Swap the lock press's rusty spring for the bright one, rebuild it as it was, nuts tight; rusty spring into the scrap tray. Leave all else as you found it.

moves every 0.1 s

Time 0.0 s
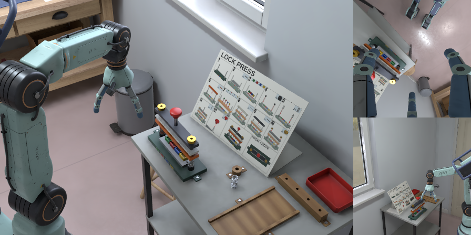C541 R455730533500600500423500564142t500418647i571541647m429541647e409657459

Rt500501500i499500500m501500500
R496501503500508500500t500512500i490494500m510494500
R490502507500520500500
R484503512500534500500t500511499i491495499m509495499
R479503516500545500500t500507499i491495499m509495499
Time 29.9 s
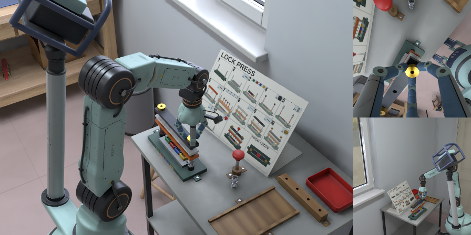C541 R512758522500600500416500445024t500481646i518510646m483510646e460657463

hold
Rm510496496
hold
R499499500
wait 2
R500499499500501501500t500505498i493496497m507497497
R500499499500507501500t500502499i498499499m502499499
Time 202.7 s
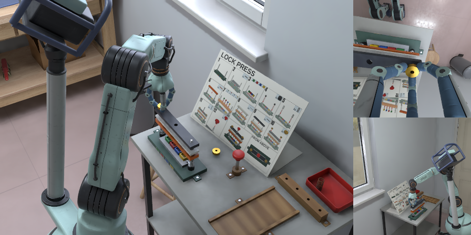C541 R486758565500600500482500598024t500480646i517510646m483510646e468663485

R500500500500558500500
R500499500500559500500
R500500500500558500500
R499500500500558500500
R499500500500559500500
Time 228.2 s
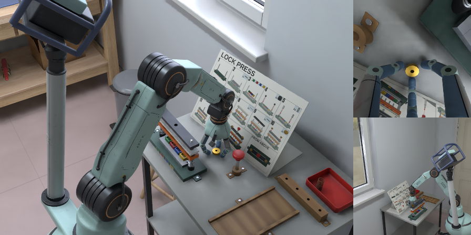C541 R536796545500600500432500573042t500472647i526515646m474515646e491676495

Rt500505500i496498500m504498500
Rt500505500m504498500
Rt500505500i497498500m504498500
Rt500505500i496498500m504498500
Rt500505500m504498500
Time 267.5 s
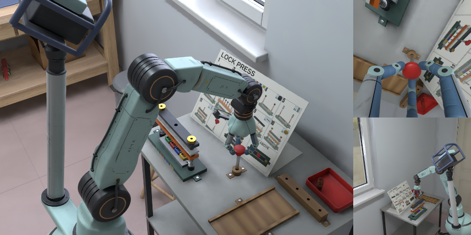C541 R552768521500600500585500552035t500474646i521512647m477513646e485667480

R483471518t500515494i481490490m518490491
R474472525t500516493i479488489m519489490
R467474528
R463474528
R460474526
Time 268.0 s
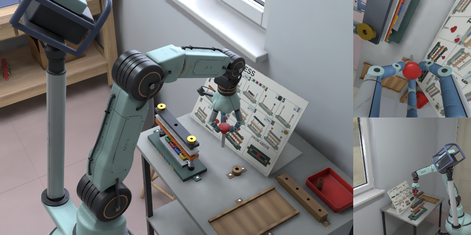C541 R537753534501600500585499552035t500475646i521512647m477513646e475663478

R458474522
R456474518
R455474513
R454475510
R453477506
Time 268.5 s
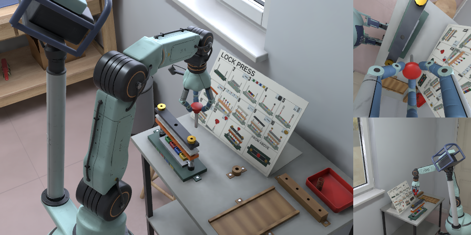C541 R514739543501600500585499552035t500475646i521512647m477513646e466659471

R456482502
R468492500
R481501500
R493503500
R498501500
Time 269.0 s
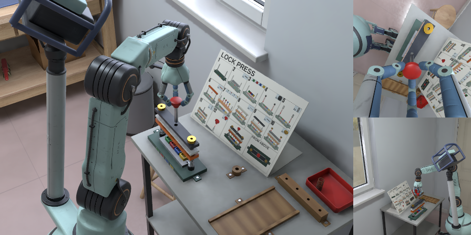C541 R499735543501600500585499552035t500475646i521512647m477513646e462658465

hold
hold
hold
R500502500
R500504501
R500507501
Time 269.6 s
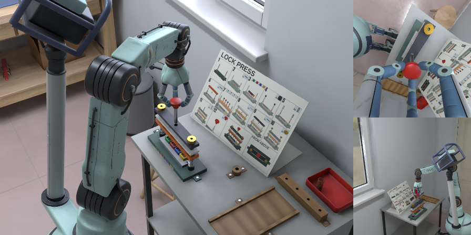C541 R499736544500600500585500552035t500475646i521512647m477513646e462658465

R500510500
R501510499
R501507500
R500504500
hold
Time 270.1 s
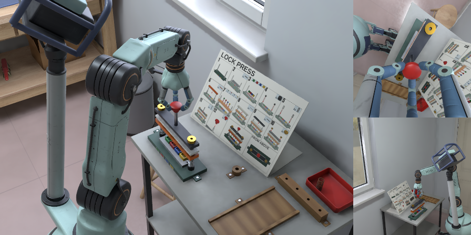C541 R499740544500600500585500552035t500475646i521512647m477513646e463658466

hold
hold
R500509500
R500517500
R500518500
R500514500
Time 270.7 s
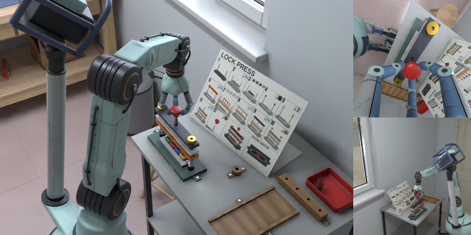C541 R499746544500600500585500552035t500475646i521512647m477513646e463658467

R500508500
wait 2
Rt500508497i489494495m510494496
R500502500t500499500i499500500m501500500
Rt500498500i502501500m498501500
R500500500t500496500i503502500m497502500
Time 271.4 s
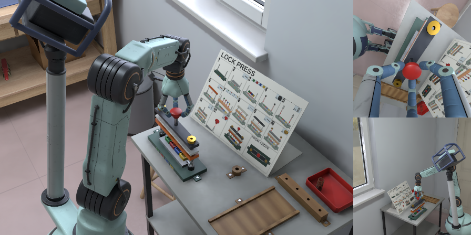C541 R499747544500600500585500552038t500473646i522513647m476514646e464658468

R500490499t500490500i511506500m491505500
R499478498t500476500i523513499m479512500
R493468492t500480500i519511499m483510500
R487462485t500487500i512507500
R482460478m497502500
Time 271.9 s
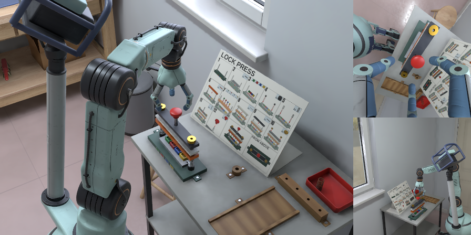C541 R496735540501600500585499552082t500451646i543525646m457524646e460657461

R479462475
R483471480
R489482487
R495492494
hold
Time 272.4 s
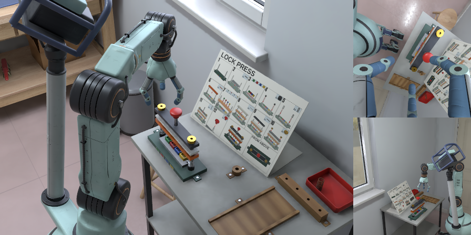C541 R488721531501600500585499552084t500450646i544525647m457525646e456657449

R500500500
hold
hold
hold
hold
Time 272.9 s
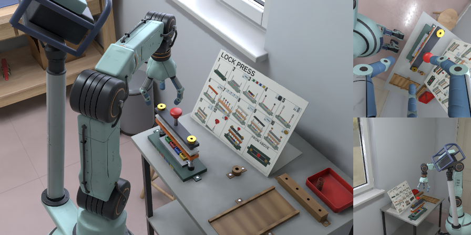C541 R488721531500600500585500552084t500450646i544525647m457525646e456657450

hold
hold
hold
hold
hold
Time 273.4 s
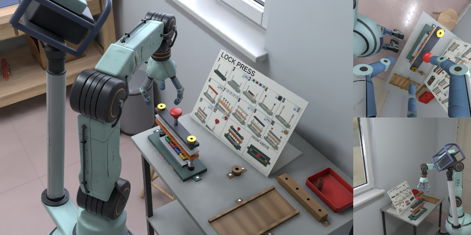C541 R488721531500600500585500552084t500450646i544525647m457525646e456657450

done
